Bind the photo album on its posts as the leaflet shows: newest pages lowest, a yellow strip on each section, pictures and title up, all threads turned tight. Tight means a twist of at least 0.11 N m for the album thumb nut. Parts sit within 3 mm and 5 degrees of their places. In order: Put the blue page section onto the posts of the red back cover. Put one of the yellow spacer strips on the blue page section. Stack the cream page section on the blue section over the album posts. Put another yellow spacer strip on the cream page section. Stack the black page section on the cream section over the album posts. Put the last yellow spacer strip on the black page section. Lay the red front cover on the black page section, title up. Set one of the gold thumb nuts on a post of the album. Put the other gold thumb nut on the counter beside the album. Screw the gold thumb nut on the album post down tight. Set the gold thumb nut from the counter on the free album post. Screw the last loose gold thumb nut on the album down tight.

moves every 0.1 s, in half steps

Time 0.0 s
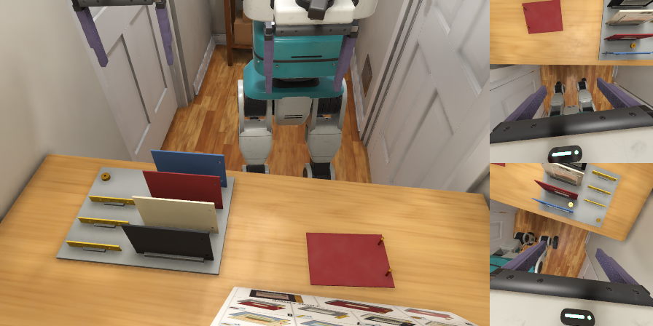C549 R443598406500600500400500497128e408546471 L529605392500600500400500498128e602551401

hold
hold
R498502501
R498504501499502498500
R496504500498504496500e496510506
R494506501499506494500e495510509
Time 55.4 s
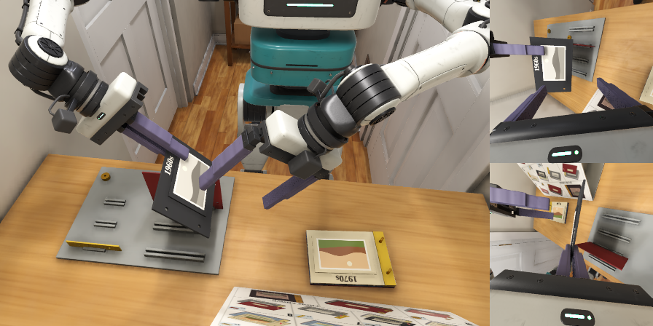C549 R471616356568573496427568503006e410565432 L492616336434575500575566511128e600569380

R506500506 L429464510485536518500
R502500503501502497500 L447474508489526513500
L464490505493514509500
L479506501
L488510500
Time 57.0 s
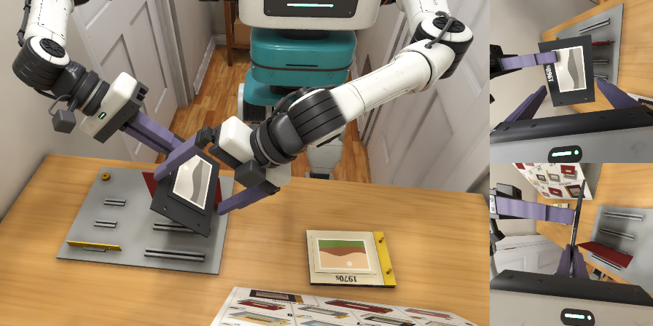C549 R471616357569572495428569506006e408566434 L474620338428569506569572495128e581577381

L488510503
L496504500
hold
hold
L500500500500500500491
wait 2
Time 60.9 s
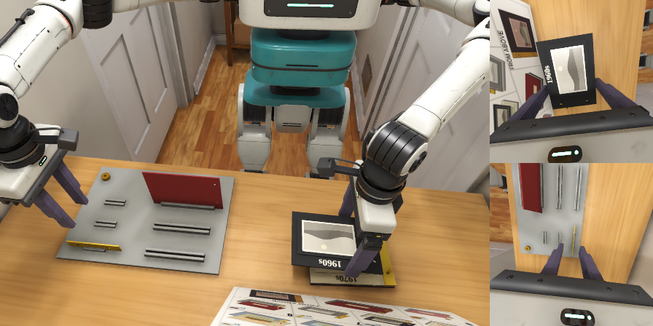C549 R417637337502600501485502401040e427566410 L550653330497600499507501600119e603563381

R482580490493486509500 L522544501505486492500
R495574496497496502500 L505532501
R499560498 L500514500
R498542501500500500500e502516496
R500528500e505504497
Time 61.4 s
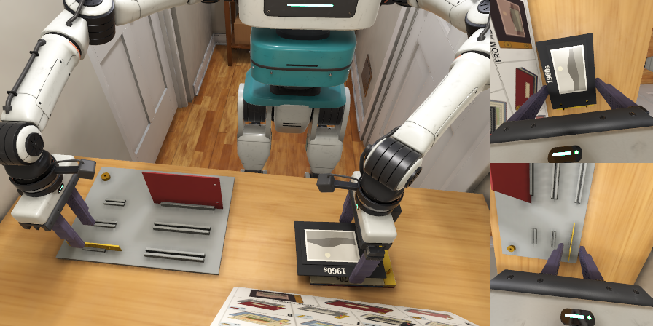C549 R415653336500600500489500401040e426573409 L552659330499600500504500600119e602567381

R500520500e502506499
R502514499
R500508500
R500504500
hold
hold
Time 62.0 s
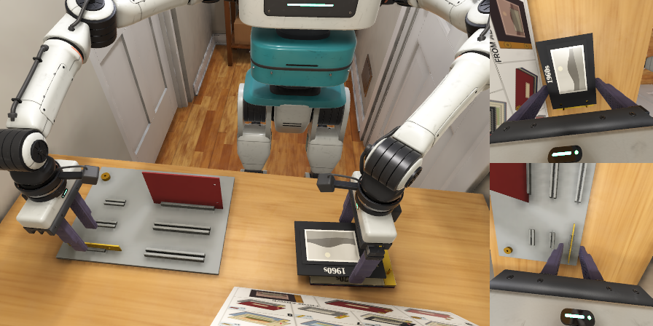C549 R415656336500600500489500401040e426575409 L552659330499600500504500600119e602567381

hold
R500510500 L516504500
R500520500 L531506498
R500524500 L536508497
R500524500 L531508498
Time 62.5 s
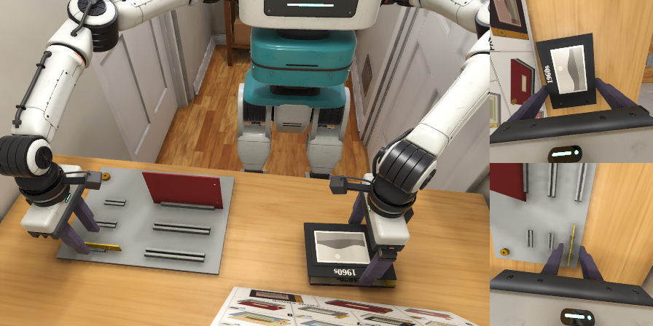C549 R415660336500600500489500401040e427577408 L558660329499600500504500600119e606567381

R500524500 L518508499
R499522498 L504508500
R499522498 L500510500
R500520500 L500514500
L500516500
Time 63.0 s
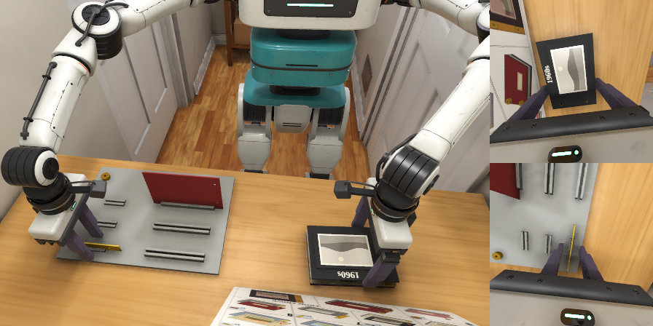C549 R415666335500600500489500401040e428580408 L559664329499600500504500600119e607568381

L500514500
R498500501 L500508500
L500508500500500500500
hold
hold
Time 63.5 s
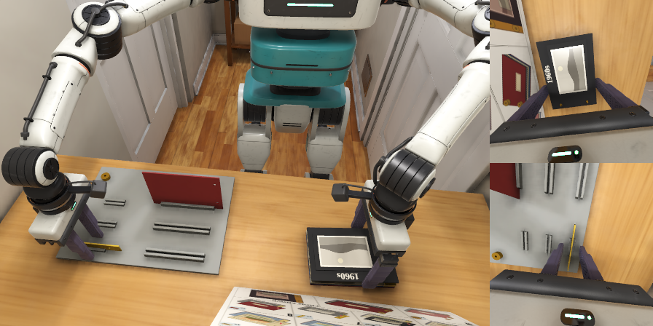C549 R415666336500600500489500401040e427580408 L559664329501600501504499600119e606569381

L502502499
L501498497
L502498499499500503500
hold
L501498502
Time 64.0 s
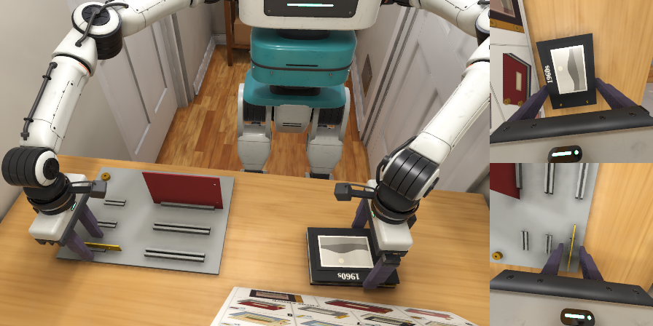C549 R415666336500600500489500401040e427580408 L560664329499600500504500600119e607569381

L502498503
L499498503
L497500502
hold
L497500499
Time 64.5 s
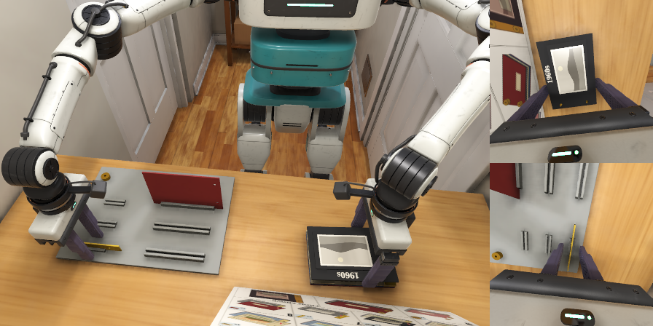C549 R415666336500600500489500401040e427580408 L559664329499600500504500600119e607569381

hold
L498500497
L499500498
L501500502
L501504502
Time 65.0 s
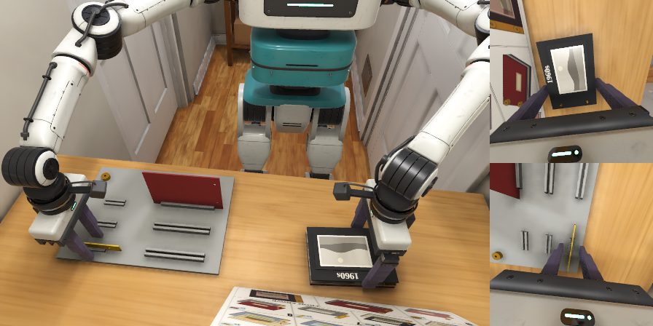C549 R415666336500600500489500401040e427580408 L559664329499600500504500600119e607569381

L502506499
L502508499
hold
hold
hold
hold
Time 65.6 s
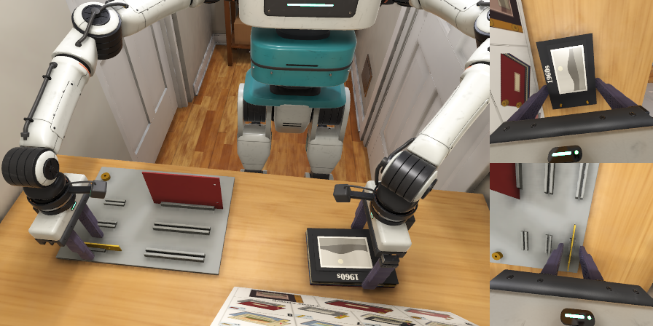C549 R415666336500600500489500401040e427580408 L560665329499600500504500600119e607570381

hold
R500500500500500500460 L500504500
L500508500
hold
hold
hold
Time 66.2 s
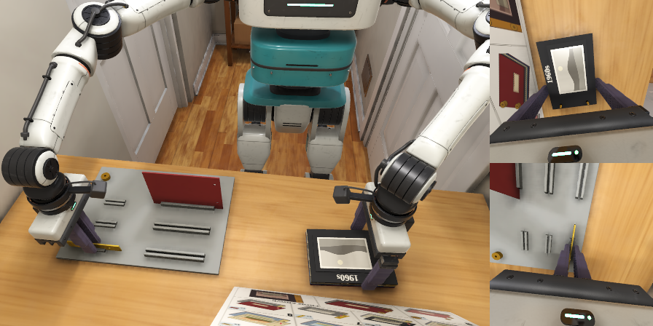C549 R415666336500600500489500401002e427580408 L560666329499600500504500600119e607570380

L498500501
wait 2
L500500500
hold
R500496500 L500500500500500500510
R500478500
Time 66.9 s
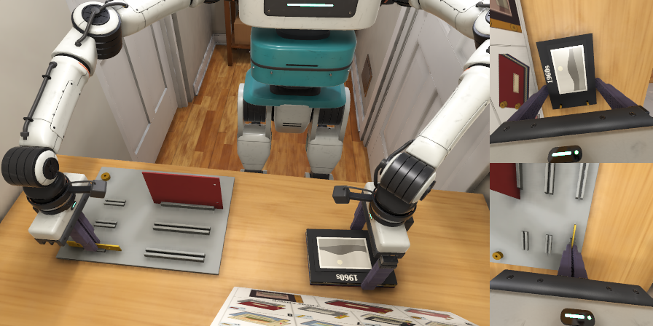C549 R415665336500600500489500401002e427580408 L559666329499600500504500600119e607570381

R504458500500504500500
R523442507505516492500
R546436515512532486500e509470495 L500496500
R562440519518544480500e518472487 L500476500
R572450520521550476500 L498450501
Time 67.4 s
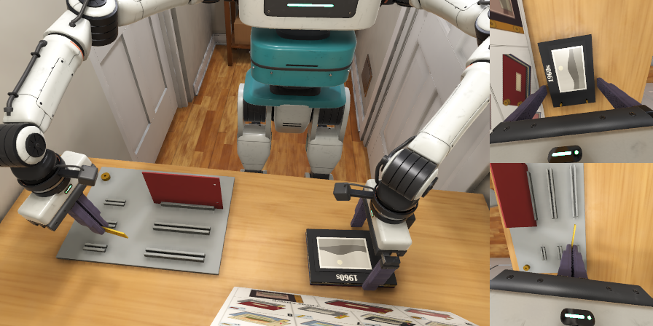C549 R426650339512599508464512408002e428573408 L559663329499600500504500600128e607569381

R575456521520552474500 L478430506500500507500
R577458519520552474500 L449422512500500516500
R577456519521552476500 L417424521503502524500
R577456519521554476500 L393432527502502531500
R576454518520554474500 L380434529503502536500
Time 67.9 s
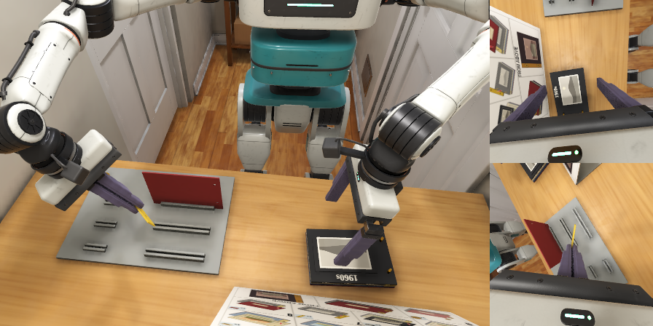C549 R447638344540591512430538440002e425571410 L539643334479598501505500600128e609561382

R575454516520554474500e470488532 L378434530504502537500
R575454513520554474500e469486535 L380434529504502537500
R574454512520552474500e468490540 L382432528502502538500
R573454513520552474500 L383432530502502538500
R567456511518550475500 L383432530503502536500
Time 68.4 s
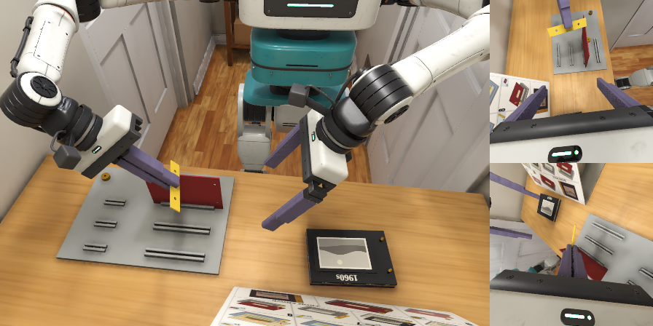C549 R467625348563578502423563488002e417568420 L506624342447584504507500600128e605561382

R553466508514540480500 L386434528502502534500
R538476505510528485500 L396438525502502534500
R521488504507516491500 L422452518502502527500
R507496500 L447468513501500518500
L466488506499500510500
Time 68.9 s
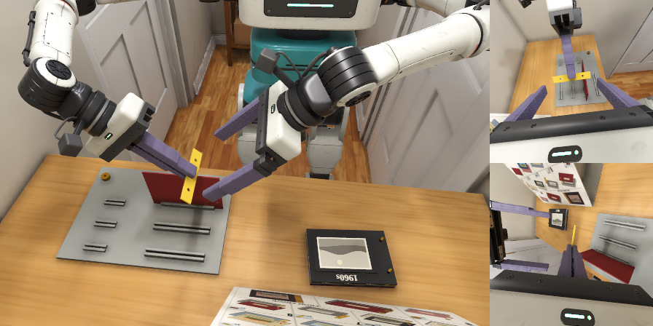C549 R474620349569572494428570506002e412568426 L484611348429570506508500600128e598563381

L480506505
L488512500
L493510500
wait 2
L500500500
hold
